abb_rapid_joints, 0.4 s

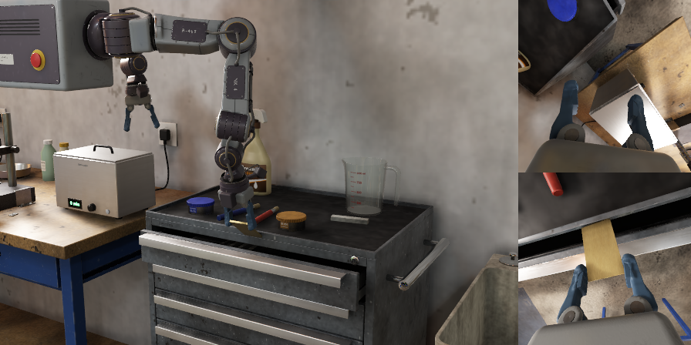R joints 95 57 -28 103 -37 15 114, 146 -468 159, 24 0 -97, 1 -100 0, 49. L joints 116 -3 56 105 42 -16 54, 312 -18 339, -2 -13 -99, -60 80 -9, 72. Torso joints 779. Base. Camera -1071 -1261 603, 83 51 -22, 52 -85 0
T_ROB_R: MoveAbsJ [95.4,57.4,-28.5,103.4,-37.0,15.3,114.0], vmax, fine, tool0;
T_ROB_R: g_MoveTo 49.1;
T_ROB_L: MoveAbsJ [115.9,-2.6,56.1,105.0,42.2,-15.6,54.3], vmax, fine, tool0;
T_ROB_L: g_MoveTo 72.0;
Set_torso [778.9];
Set_base [0.0,0.0,0.0];

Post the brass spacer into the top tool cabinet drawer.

T_ROB_R: MoveAbsJ [78.9,57.3,-10.3,91.7,-32.1,14.6,118.8], vmax, fine, tool0;
T_ROB_R: g_MoveTo 40.3;
T_ROB_L: MoveAbsJ [115.7,-2.6,56.0,104.9,42.1,-15.5,54.3], vmax, fine, tool0;
Set_torso [780.3];
Set_base [0.1,-0.3,0.0];
